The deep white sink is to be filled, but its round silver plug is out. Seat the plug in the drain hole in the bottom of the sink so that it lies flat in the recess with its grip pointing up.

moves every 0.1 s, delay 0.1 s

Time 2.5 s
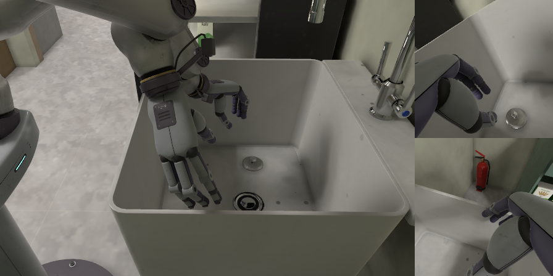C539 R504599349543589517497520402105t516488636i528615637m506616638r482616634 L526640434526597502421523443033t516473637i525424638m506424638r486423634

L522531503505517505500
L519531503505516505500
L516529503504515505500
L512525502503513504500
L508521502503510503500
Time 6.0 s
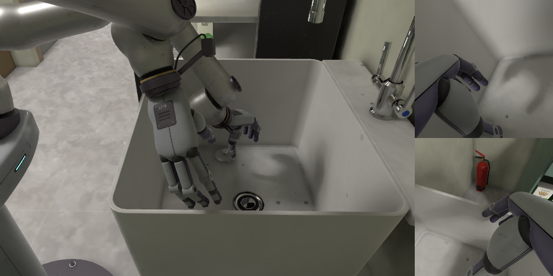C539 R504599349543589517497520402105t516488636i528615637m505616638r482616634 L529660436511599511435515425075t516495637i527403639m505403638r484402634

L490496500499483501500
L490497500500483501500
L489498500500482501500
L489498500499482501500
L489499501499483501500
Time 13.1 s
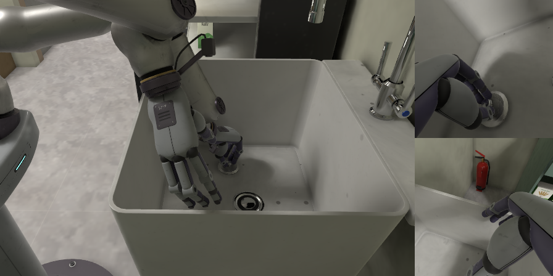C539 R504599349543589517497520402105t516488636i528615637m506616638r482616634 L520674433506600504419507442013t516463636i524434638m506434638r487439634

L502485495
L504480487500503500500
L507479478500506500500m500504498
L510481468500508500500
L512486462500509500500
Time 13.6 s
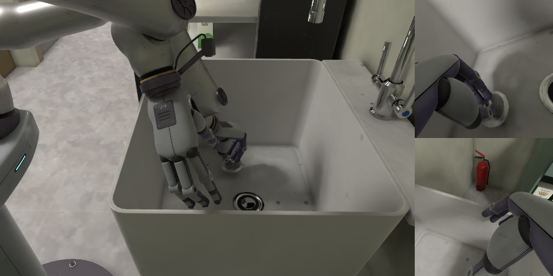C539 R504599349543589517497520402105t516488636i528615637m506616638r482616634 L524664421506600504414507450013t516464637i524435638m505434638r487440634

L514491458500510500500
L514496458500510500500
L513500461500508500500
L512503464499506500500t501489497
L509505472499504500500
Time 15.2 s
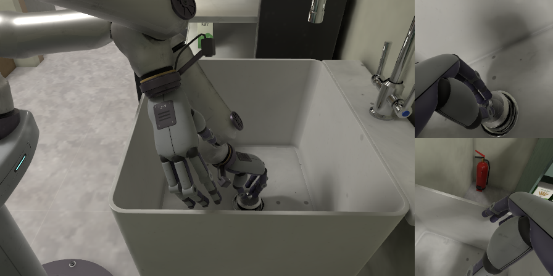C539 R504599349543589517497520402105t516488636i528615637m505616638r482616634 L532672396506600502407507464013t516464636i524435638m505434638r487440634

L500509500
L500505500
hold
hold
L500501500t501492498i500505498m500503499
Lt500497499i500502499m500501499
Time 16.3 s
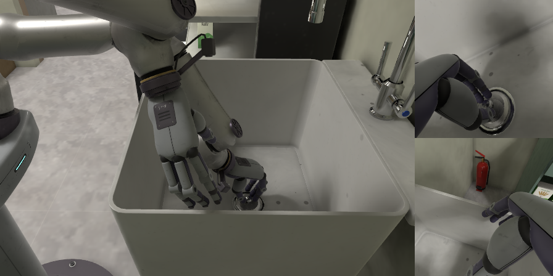C539 R504599349543589517497520402105t516488636i528615637m506616638r482616634 L532673396506600502407507464020t516467637i524432638m506431638r487437634

L500490500500501500500t501506500i501491500m500492500r499491500
L499483501500502499500m500494500r499490500
L497475503500502497500i500497500r499491500
L495465507501502496500
L492459511502503495500t500501500
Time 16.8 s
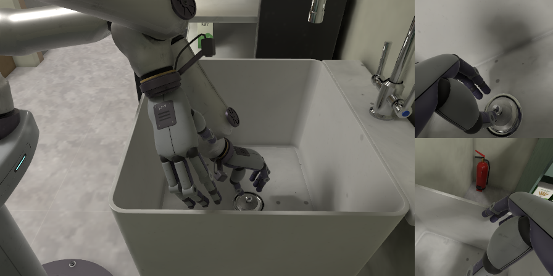C539 R504599349543589517497520402105t516488636i528615637m506616638r482616634 L531662398511599503406511467032t517473637i525424638m506424638r486424634

L489455515503503495500
L486455516504503494500
L484455517504503493500
L483455518504502493500
L483455518504502493500
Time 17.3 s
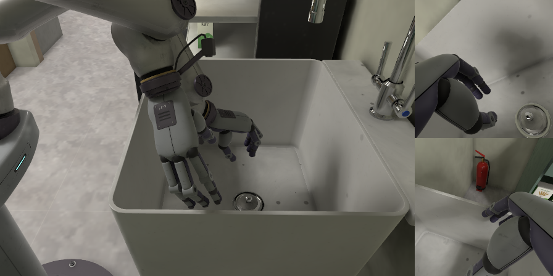C539 R504599349543589517497520402105t516488636i528615637m506616638r482616634 L524637407523597508407525474033t517473637i525424638m506424638r486423634

L482455517504503493500
L481457516503503493500
L480456517502503492500
L480458516501503492500
L480458515500503493500
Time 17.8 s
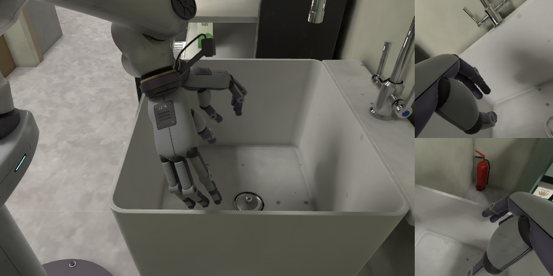C539 R504599349543589517497520402105t516488636i528615637m505616638r482616634 L514612416538592510410540481033t517473637i525424638m505424638r486423634

L483464513499503495500
L487472511499502496500
L493485506500501498500
hold
hold
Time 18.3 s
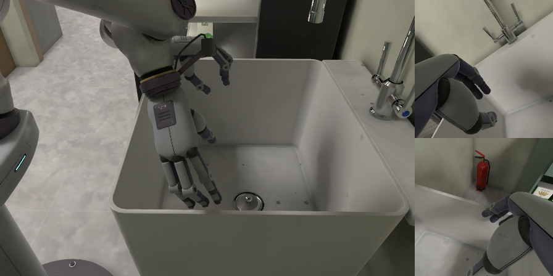C539 R504599349543589517497520402105t516488636i528615637m506616638r482616634 L508599420544589508412545484033t517473637i525424638m506424638r486423634

hold
hold
hold
hold
hold
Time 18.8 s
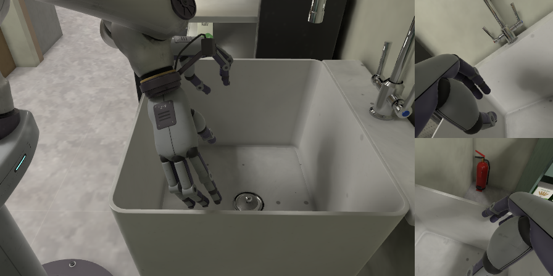C539 R504599349543589517497520402105t516488636i528615637m505616638r482616634 L508599420544589508412545483033t517473637i525424638m505424638r486423634

hold
hold
hold
hold
hold
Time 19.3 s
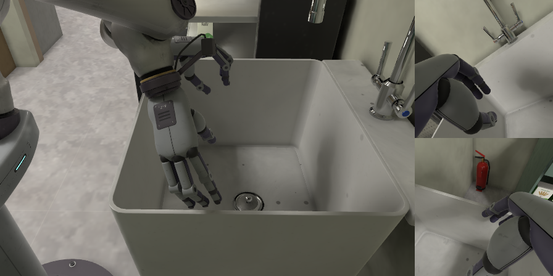C539 R504599349543589517497520402105t516488636i528615637m506616638r482616634 L508599420544589508412545483033t517473637i525424638m505424638r486423634

done
